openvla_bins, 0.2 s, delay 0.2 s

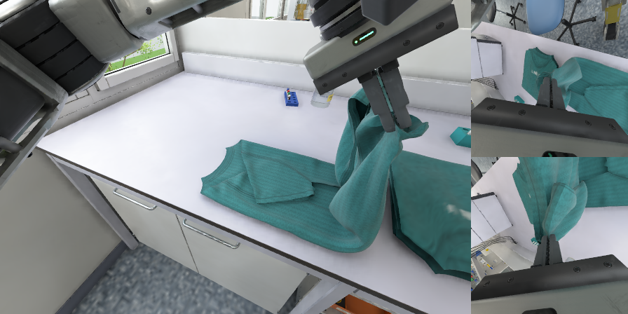R 275 -170 364, 62 67 40, -71 26 66, 3. L 192 -47 223, 58 75 32, -71 27 65, 2. Base. Head 6 41. Camera 398, 0 -75 -66

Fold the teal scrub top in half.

119 131 137 132 125 127 4 119 132 136 129 126 130 4 128 128 128 128 128
